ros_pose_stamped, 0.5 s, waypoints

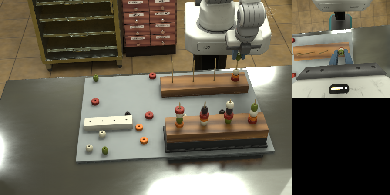R 414 49 1050, -37 -4 -93, -9 100 0, 19. Camera 1651 -162 1930, -75 -7 -65, -6 100 -4
pose: {position: {x: 0.4136, y: 0.0487, z: 1.0502}, orientation: {x: 0.047, y: -0.980, z: 0.010, w: 0.191}}
gripper: {position: 0.0193}

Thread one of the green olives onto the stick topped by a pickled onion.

pose: {position: {x: 0.4125, y: 0.0470, z: 1.0133}, orientation: {x: 0.047, y: -0.980, z: 0.009, w: 0.191}}
gripper: {position: 0.0178}
